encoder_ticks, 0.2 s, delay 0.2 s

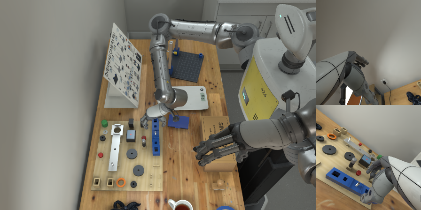R joints 65 52 -88 124 -149 81 -74, 478 -158 93, -4 2 -100, 98 -17 -4, 66, tips 12 10 134, 25 92 136, 7 92 135, -11 43 71. L joints 66 108 1 132 -86 86 -123, 385 289 658, 49 3 -87, -87 -1 -49, 104, tips 9 10 133, 25 -112 135, 6 -113 135, -11 -113 131. Torso joints 920. Base. Camera 571 541 1229, -9 -58 -81, -99 16 0
2785,2642,1044,3458,358,2968,1211,66,12,10,134,25,92,136,7,92,135,-11,43,71,2797,3279,2054,3554,1069,3023,653,104,9,10,133,25,-112,135,6,-113,135,-11,-113,131,920,0,0,2048

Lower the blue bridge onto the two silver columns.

2774,2606,1028,3440,321,2966,1202,66,12,11,133,25,92,135,7,92,135,-12,43,71,2795,3278,2056,3554,1069,3023,653,104,9,10,133,25,-112,135,6,-113,135,-11,-113,131,921,0,0,2048
